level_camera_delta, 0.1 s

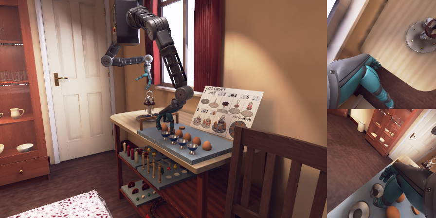R 5 351 1134, -2 100 -1, -79 -1 61, 59, tips 15 10 124, 24 84 125, 6 84 125, -10 41 66. L -191 193 1957, -70 71 -9, -70 -70 -15, 96, tips 15 12 123, 21 -106 124, 4 -106 125, -13 -107 122. Base. Camera 436, 0 21 98, 100 1 0

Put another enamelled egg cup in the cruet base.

R502509503500500500501t500500500i500500500m500499500r500500500 L500500500t500500500i500500500m500500500r500500500 B500500500
